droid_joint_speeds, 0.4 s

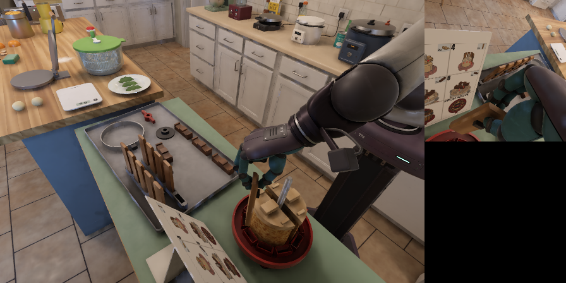R joints -27 29 -31 94 -22 38 66, 603 -41 1176, 0 1 -100, 66 -75 -1, 7, tips 15 36 124, 24 57 126, 7 58 125, -10 42 56, -22 42 51. Torso joints 831. Base. Camera 852 142 1536, -45 -60 -66, -82 58 4

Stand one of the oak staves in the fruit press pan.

[-0.48, 0.49, -0.12, -0.35, 0.35, 0.96, 1.32, 1.00, 0.000, 0.000, 0.000, 0.000, 0.000, 0.000, 0.000, 0.000, 0.000, 0.000, 0.000, 0.000, 0.000, 0.000, 0.000, 0.000, 0.000, 0.000, 0.000]
